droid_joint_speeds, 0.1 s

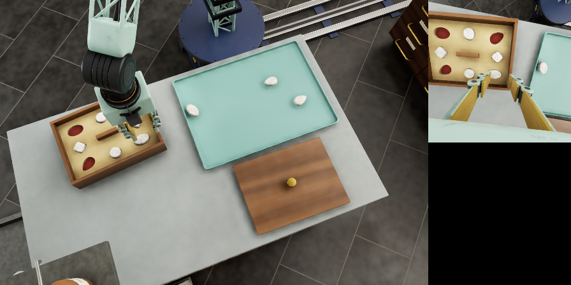R joints 37 50 81 0 49 -39, 761 -549 108, 0 0 -100, -3 100 0, 56. Torso joints 155. Camera 1200 -471 1083, -31 10 -94, 35 94 -2

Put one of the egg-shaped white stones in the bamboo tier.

[-0.20, -0.14, 0.32, 0.00, -0.21, 0.77, 0.71, 0.000]
